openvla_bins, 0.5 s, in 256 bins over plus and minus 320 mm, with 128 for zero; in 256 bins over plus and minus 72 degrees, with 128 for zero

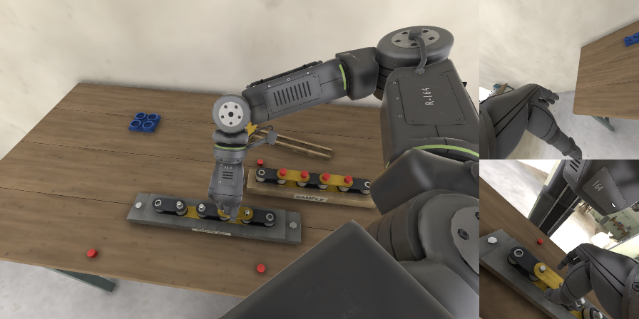R -10 102 495, 2 63 78, -13 77 -62, 25, tips 13 13 104, 12 65 105, 6 37 58, -8 34 51, -18 33 46. L -566 89 210, 0 63 78, 54 66 -52, 81, tips 13 10 103, 18 -89 104, 3 -90 105, -11 -90 102, -24 -88 86. Base. Head -33 51. Camera 522, 0 -62 -78

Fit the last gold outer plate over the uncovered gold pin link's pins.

132 100 143 127 157 164 77 128 128 128 128 127 128 128 128 129 128 128 128 128 128 128 128 128 128 128 128 128 255 128 128 128 128 128 128 128 128 128 128 128 128 128 128 128 128 128 128 128 128
